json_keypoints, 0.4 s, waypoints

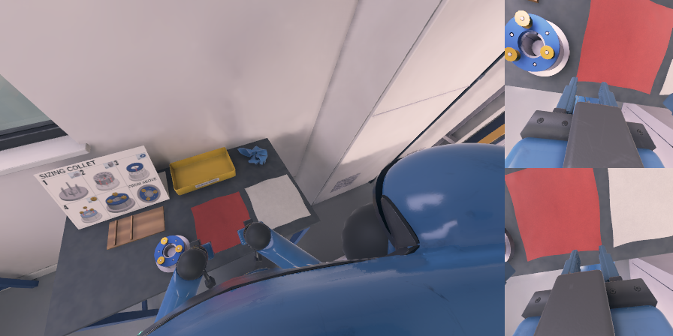R 311 -99 125, 37 0 -93, 0 -100 0, 38. L 312 92 125, 37 0 -93, -1 -100 0, 42. Base. Camera 98 -27 876, 54 -22 -81, -38 -92 0
{"right": {"points": [266.3, -99.1, 235.9, 311.1, -70.2, 124.6, 310.8, -128.0, 124.5]}, "left": {"points": [267.0, 92.5, 236.5, 311.7, 61.1, 125.2, 312.2, 123.3, 125.3]}, "base": [0.0, 0.0, 0.000]}

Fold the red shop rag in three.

{"right": {"points": [265.9, -99.9, 209.3, 310.7, -70.9, 98.1, 310.5, -128.7, 97.9]}, "left": {"points": [266.4, 91.8, 209.2, 311.1, 60.5, 97.9, 311.6, 122.7, 98.0]}}
